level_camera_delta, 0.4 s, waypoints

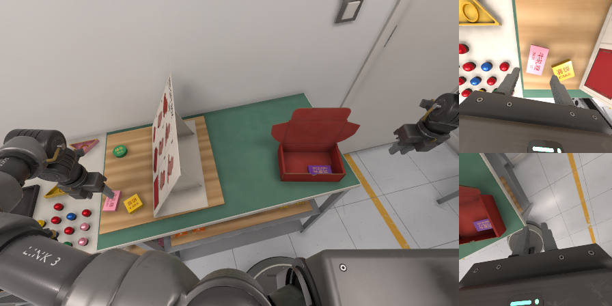R 525 606 388, 0 99 11, 100 0 -2, 24. L -453 668 275, 0 100 0, 100 0 0, 63. Base. Camera 766, -3 84 54, 100 3 0

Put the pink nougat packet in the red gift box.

R500500500 L499560509500500500496 B500500500
